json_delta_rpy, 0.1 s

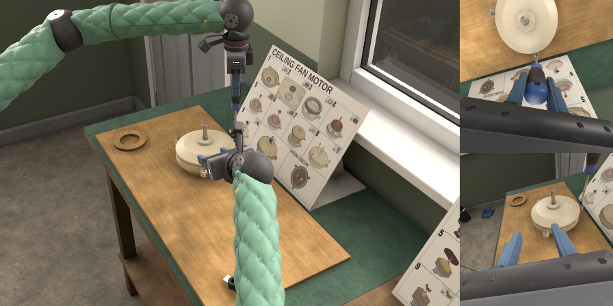R 735 -26 163, 2 91 -41, 100 -3 0, 52. L 896 138 226, 0 0 -100, 50 87 0, 32. Base. Camera 259 -941 936, 40 70 -60, 87 -50 0

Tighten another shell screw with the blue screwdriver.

{"right": {"position": {"x": 0.4, "y": 0.1, "z": -0.3}}, "left": {"position": {"x": 0.1, "y": 0.4, "z": 1.3}, "rotation": {"roll": 0.0, "pitch": 0.1, "yaw": 6.1}, "grip": 0.21}}
